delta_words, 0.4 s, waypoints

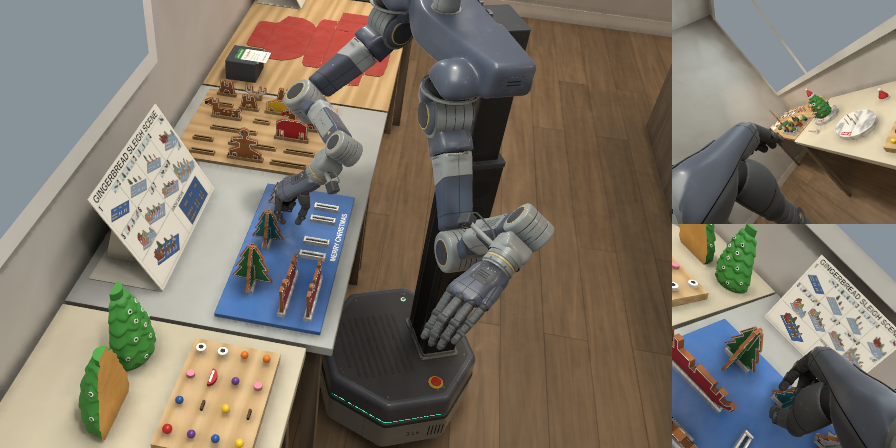R -38 1173 1348, -3 100 -3, -100 -3 -5, 11, tips 15 28 125, 15 65 125, 6 44 74, -10 40 66, -22 39 60. L 252 960 830, -32 88 -35, 60 48 64, 96, tips 15 12 123, 21 -106 124, 4 -106 125, -13 -107 122, -28 -104 102. Base. Camera 2128, 4 66 75, 100 -6 0

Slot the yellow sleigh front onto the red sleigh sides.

R left 58 away 140 ccw 15t500500500i500500500m500500500r500500500l501500500 L right 0 tipaway 0 B500500500
